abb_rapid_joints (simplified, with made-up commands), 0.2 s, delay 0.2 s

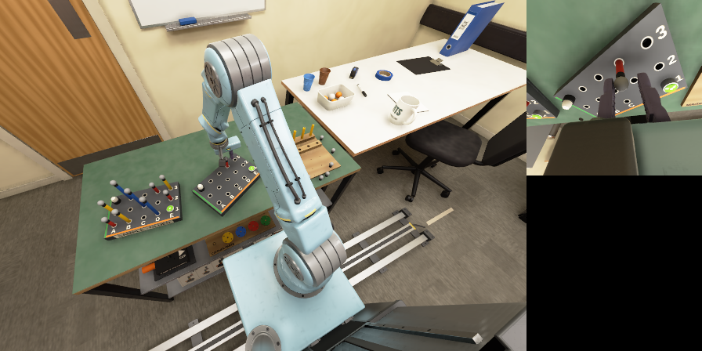R joints -9 38 0 108 -10 38 0, 548 80 85, 1 0 -100, 0 -100 0, 30. Torso joints 480. Camera 6 153 698, 52 -25 -81, -43 -90 0
MoveAbsJ [-9.1,38.3,0.3,108.1,-10.4,38.2,-0.1], v10, fine, tool0;
g_MoveTo 30.0;
Set_torso [480.5];

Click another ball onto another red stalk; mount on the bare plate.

MoveAbsJ [-7.3,34.5,0.4,108.9,-11.4,41.8,-2.8], v150, fine, tool0;
